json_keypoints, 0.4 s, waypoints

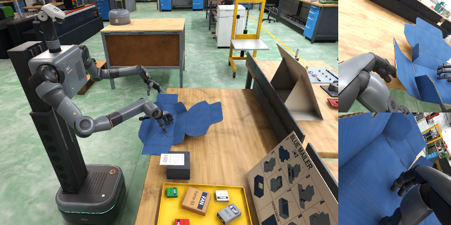R 631 -18 21, 36 0 -93, 12 99 4, 55, tips 18 11 124, 27 82 125, 6 83 124, -16 84 121. L 514 296 79, -2 -87 -48, -96 -12 24, 62, tips 17 -7 124, 27 -85 125, 6 -86 125, -16 -86 121. Base. Camera 763 -1159 843, -8 84 -53, 100 8 -4
{"right": {"points": [587.7, -17.1, 133.3, 625.9, -54.7, 19.7, 635.2, 19.6, 22.9], "thumb": [17.8, 11.1, 123.7], "index": [26.8, 82.4, 124.8], "middle": [5.6, 82.8, 124.5], "ring": [-15.9, 83.7, 120.9]}, "left": {"points": [516.5, 400.8, 136.8, 475.1, 291.1, 88.5, 553.9, 300.5, 68.8], "thumb": [17.0, -7.4, 123.8], "index": [27.1, -85.3, 124.7], "middle": [5.6, -86.1, 124.6], "ring": [-16.1, -86.4, 121.1]}, "base": [0.0, 0.0, 0.000]}

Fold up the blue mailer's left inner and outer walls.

{"right": {"points": [587.9, -19.0, 112.6, 623.9, -58.3, -1.1, 633.3, 15.2, 0.6], "thumb": [19.8, 12.1, 123.6], "index": [26.8, 83.0, 125.1], "middle": [5.6, 82.4, 124.6], "ring": [-15.8, 83.3, 120.1]}, "left": {"points": [531.0, 328.2, 211.0, 485.0, 239.1, 133.3, 566.8, 242.1, 124.9], "thumb": [17.1, -7.8, 123.5], "index": [27.1, -86.4, 124.7], "middle": [5.6, -86.2, 124.6], "ring": [-16.6, -86.7, 121.1]}}
